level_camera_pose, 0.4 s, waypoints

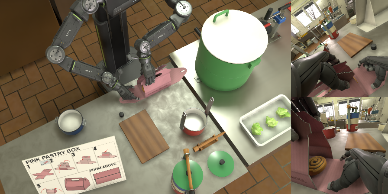R -75 1614 819, 65 71 28, 41 -2 -91, 48, tips 13 -2 104, 13 80 105, 5 37 62, -8 34 55, -18 33 50. L -22 1504 843, -14 99 -7, -46 0 89, 46, tips 12 -7 105, 17 -66 105, 4 -64 105, -10 -63 102, -23 -74 92. Base. Camera 1628, -1 90 44, 100 1 0
R481903455565571528541498409048t500500500i500500500m500500500r500500500l500500500 L494876461486599493454500589046t500500500i500500500m500500500r500500500l500500500 B500500500

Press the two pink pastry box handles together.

R481905455565571528541498409047 L495876460486599493454500589023t501480497i500509498m500505499r500503500l500511500
